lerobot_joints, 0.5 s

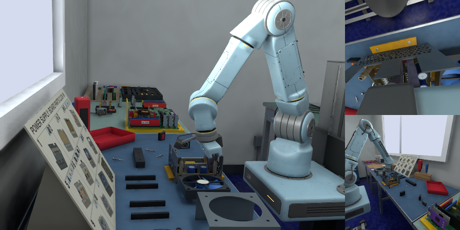R joints -38 27 -29 131 13 45 158, 380 92 34, -20 1 -98, 1 100 0, 8. Torso joints 457. Base. Camera 693 1067 411, -18 -96 -21, -98 17 6
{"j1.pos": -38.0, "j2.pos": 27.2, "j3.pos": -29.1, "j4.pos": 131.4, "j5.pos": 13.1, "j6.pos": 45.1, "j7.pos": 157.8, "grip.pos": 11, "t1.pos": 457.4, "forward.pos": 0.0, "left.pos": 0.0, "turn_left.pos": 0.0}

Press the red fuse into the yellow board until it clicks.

{"j1.pos": -37.1, "j2.pos": 28.9, "j3.pos": -28.0, "j4.pos": 131.8, "j5.pos": 15.4, "j6.pos": 43.0, "j7.pos": 156.9, "grip.pos": 1, "t1.pos": 457.2, "forward.pos": 0.0, "left.pos": 0.2, "turn_left.pos": 0.0}
